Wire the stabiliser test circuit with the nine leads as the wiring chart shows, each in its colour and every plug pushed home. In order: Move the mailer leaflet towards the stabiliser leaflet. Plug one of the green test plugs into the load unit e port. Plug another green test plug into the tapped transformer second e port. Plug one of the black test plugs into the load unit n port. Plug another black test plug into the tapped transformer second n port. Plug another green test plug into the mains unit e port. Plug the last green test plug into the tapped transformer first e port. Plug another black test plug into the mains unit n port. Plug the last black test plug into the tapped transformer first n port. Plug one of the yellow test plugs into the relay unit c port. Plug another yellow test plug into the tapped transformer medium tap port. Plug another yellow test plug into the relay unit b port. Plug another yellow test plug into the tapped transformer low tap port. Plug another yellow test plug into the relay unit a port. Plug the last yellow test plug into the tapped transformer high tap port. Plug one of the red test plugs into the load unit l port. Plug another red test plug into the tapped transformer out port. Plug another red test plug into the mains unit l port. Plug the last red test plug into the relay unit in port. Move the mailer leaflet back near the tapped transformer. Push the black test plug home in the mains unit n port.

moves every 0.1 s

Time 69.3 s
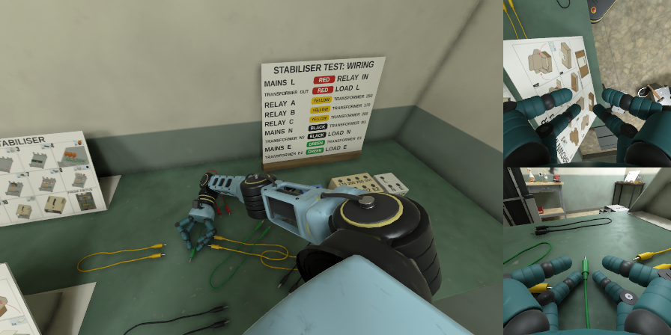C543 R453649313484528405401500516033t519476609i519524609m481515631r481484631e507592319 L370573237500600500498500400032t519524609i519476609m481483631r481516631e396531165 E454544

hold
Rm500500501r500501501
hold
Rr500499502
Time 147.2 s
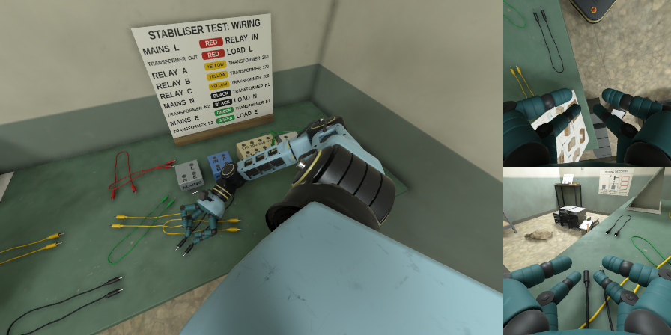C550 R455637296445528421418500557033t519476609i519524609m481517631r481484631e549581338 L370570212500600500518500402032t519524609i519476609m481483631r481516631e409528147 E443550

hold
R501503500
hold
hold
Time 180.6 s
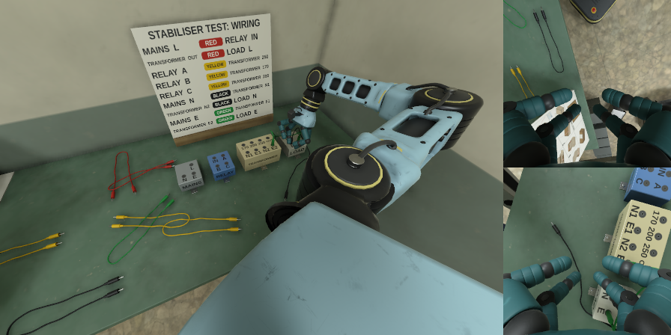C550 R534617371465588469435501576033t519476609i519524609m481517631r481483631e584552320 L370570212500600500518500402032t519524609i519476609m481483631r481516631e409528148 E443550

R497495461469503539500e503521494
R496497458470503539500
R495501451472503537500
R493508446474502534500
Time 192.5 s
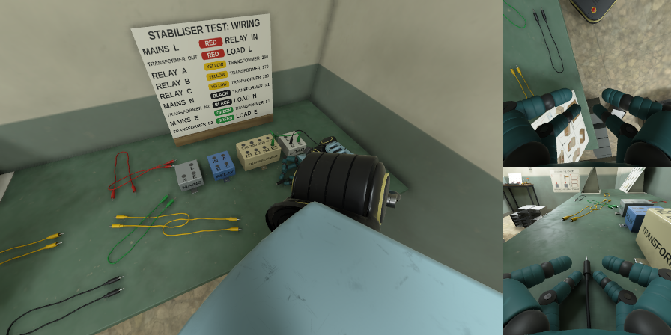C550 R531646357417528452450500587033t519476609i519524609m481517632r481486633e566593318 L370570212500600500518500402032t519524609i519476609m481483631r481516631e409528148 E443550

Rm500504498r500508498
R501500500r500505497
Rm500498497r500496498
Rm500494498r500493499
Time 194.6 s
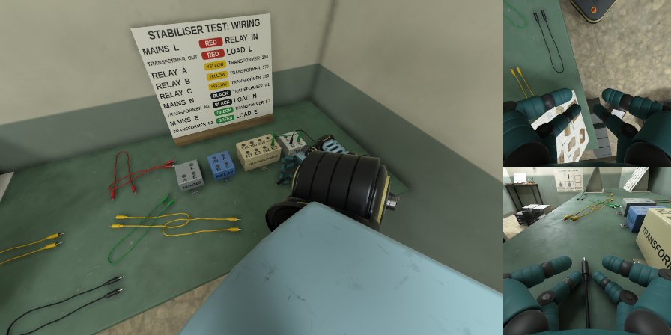C550 R530647358419529449447501585033t519476609i519524609m481515631r481485631e564594320 L370570212500600500518500402032t519524609i519476609m481483631r481516631e409528148 E443550

Rm500500501
Rm500494501r500506500
Rm500483493r500517493
Rr500517493
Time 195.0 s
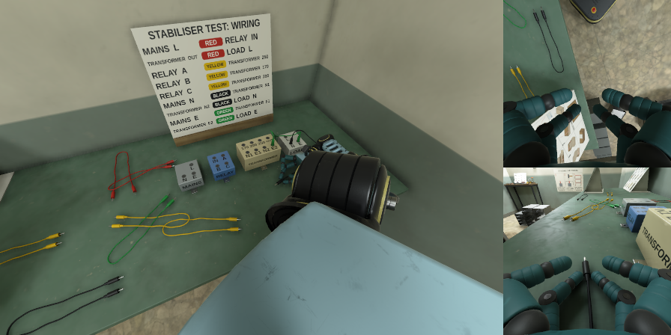C550 R530647358419529449447501585033t519476609i519524609m481511631r481489631e564594320 L370570212500600500518500402032t519524609i519476609m481483631r481516631e409528148 E443550

Rr500517492
R501500499r500516492
hold
hold
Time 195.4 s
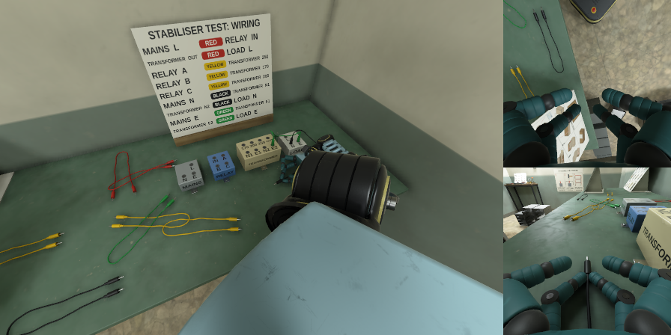C550 R530647358419529449447501585033t519476609i519524609m481510630r481492629e563594320 L370570212500600500518500402032t519524609i519476609m481483631r481516631e409528148 E443550

Rm500488494
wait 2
R500489499502499497500
R499475499504497493500
R499455499508494488500
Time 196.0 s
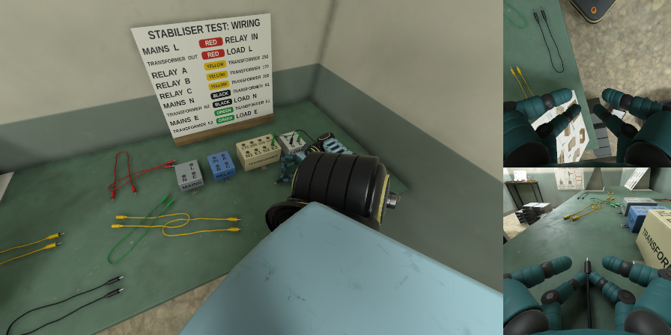C550 R530644358420532449446501584033t519476609i519524609m481510630r481493629e567593317 L370570212500600500518500402032t519524609i519476609m481483631r481516631e409528147 E443550

R497439499511492484500e545462484
R495429499515489480500e545445492
R490426499518486476500e537437501
R485435501522483474500
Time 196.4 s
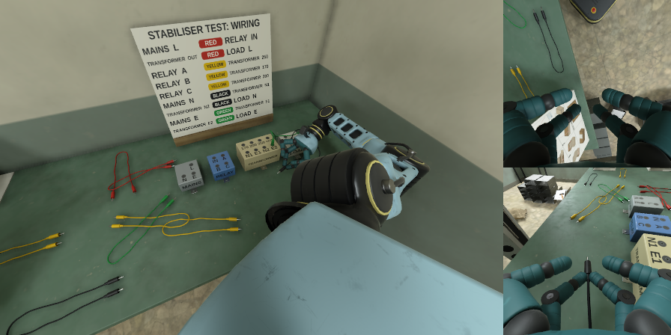C550 R530625358435555448438501579033t519476609i519524609m481510630r481493629e580579314 L370570212500600500518500402032t519524609i519476609m481483631r481516631e408528148 E443550

R481449504526481472500
R479468509530480471500
R479484512532479471500e495476519
R480495515534480473500e492482519
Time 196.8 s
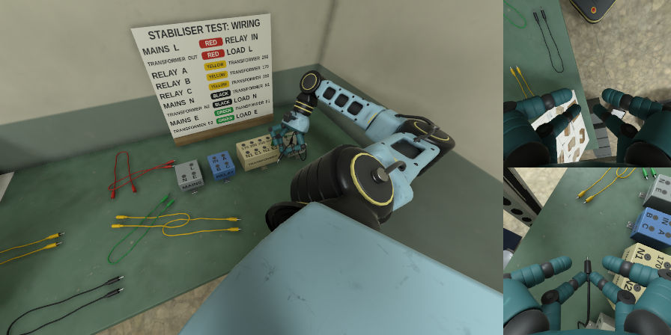C550 R524613361468586459423501564033t519476609i519524609m481510630r481493629e583567318 L370570212500600500518500402032t519524609i519476609m481483631r481516631e409528148 E443550

R481500517536480475500
R482503518538480477500
R482504520539480479500
R479505525540480482500
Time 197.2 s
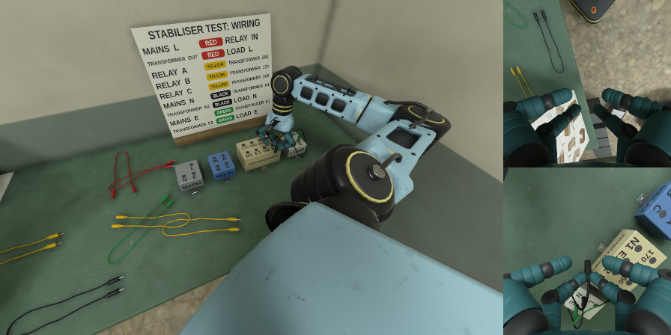C550 R519615367499600494411502546033t519476609i519524609m481510630r481493629e580562323 L370570212500600500518500402032t519524609i519476609m481483631r481516631e409528147 E443550

R477506530538481484500e486489518
R477511531530485489500
R480515529520490493500
R487513520511495497500
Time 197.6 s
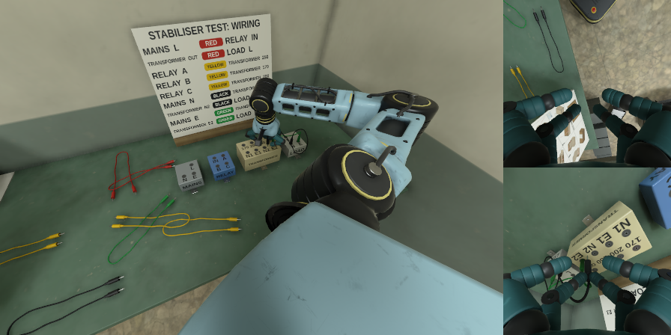C550 R512618378511595529405502530033t519476609i519524609m481510630r481493629e575558329 L370571212500600500518500402032t519524609i519476609m481483631r481516631e409528148 E443550

hold
hold
hold
R501500499501500500500
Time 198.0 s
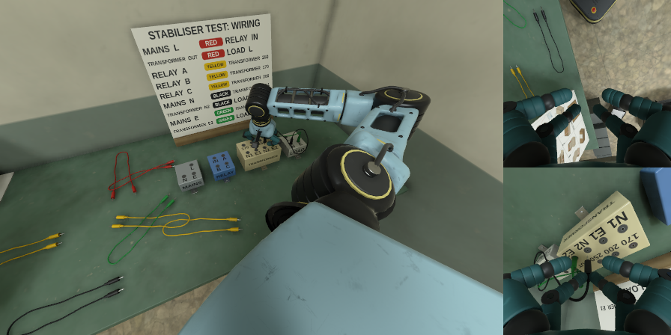C550 R511620381511594533404501529033t519476609i519524609m481510630r481493629e574557331 L370571212500600500518500402032t519524609i519476609m481483631r481516631e409528147 E443550

hold
R500500500
hold
R501504499501500501500
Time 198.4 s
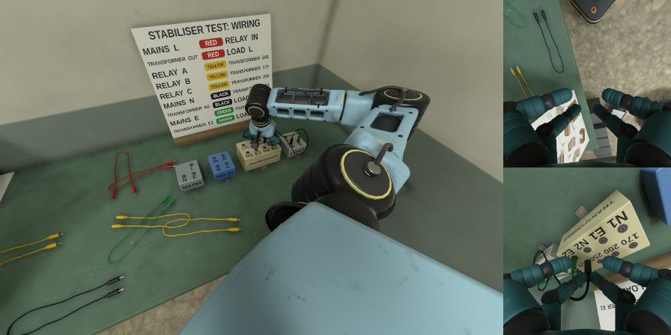C550 R511620381512593534404502529033t519476609i519524609m481510630r481493629e574557331 L370571212500600500518500402032t519524609i519476609m481483631r481516631e409528147 E443550

R502508499501500503500
R502511499
R502511499
R501510499
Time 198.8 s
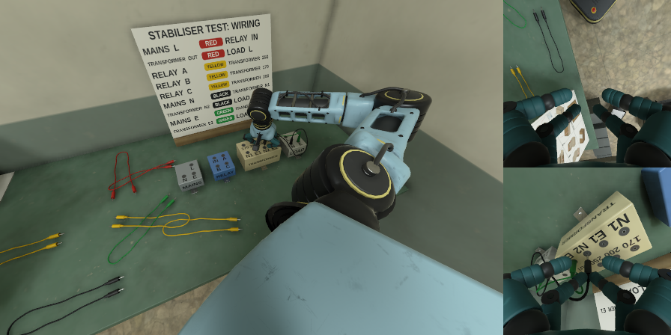C550 R511623381509593534404499529033t519476609i519524609m481510630r481493629e574558330 L370571212500600500518500402032t519524609i519476609m481483631r481516631e409528147 E443550

R500509499
R500506499
hold
hold
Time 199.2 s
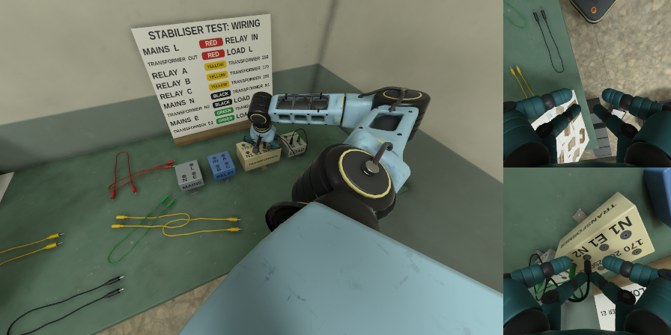C550 R511625381509593535404499529033t519476609i519524609m481511630r481493629e574557331 L370571212500600500518500402032t519524609i519476609m481483631r481516631e409528148 E443550

hold
hold
R501505500
R501508500
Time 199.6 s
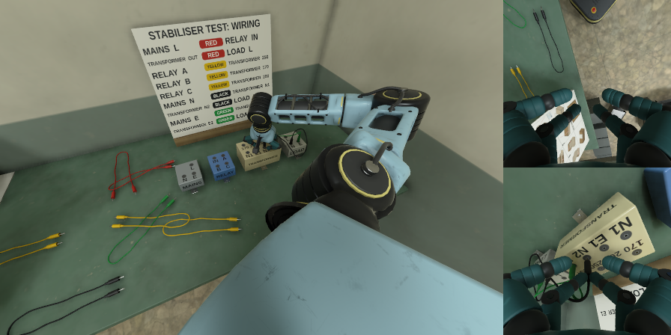C550 R511626381509593535404499529033t519476609i519524609m481511629r481493629e574557331 L370571212500600500518500402032t519524609i519476609m481483631r481516631e409528148 E443550

R501510499
R501511499
R501511499
R501513500
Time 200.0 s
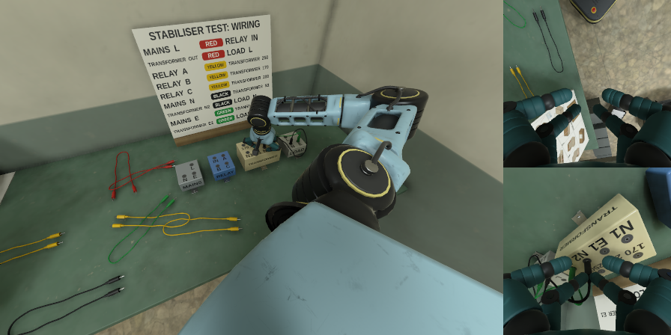C550 R510627381509593536404498529033t519476609i519524609m481511629r481494628e573557332 L370571212500600500518500402032t519524609i519476609m481483631r481516631e409528149 E443550

R502514501
R503515501
R503515502
R503515503
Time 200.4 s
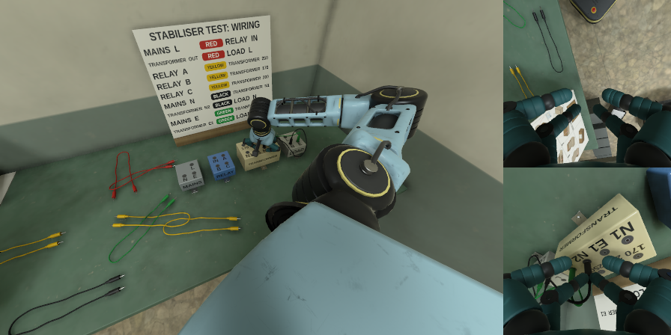C550 R510628382509592537404498529033t519476609i519524609m481511628r481495627e573557333 L370571213500600500518500402032t519524609i519476609m481483631r481516631e409528149 E443550

hold
R502515504
R501514503
hold
R501510502
